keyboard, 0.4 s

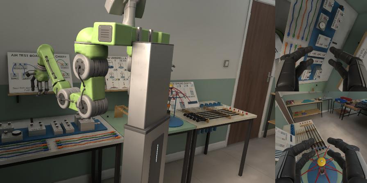R 290 174 1748, 88 47 11, 13 0 -99, 31, tips 18 -23 147, 18 23 147, -18 23 146, -18 -23 147. L -557 314 1216, -29 93 24, -71 -37 60, 40, tips 18 28 147, 18 -28 146, -18 -28 147, -18 28 146. Base. Camera 639, 2 22 98, 100 -7 0

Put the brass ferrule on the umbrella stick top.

R> a11 f10 s5 i4 e3 j2 x1
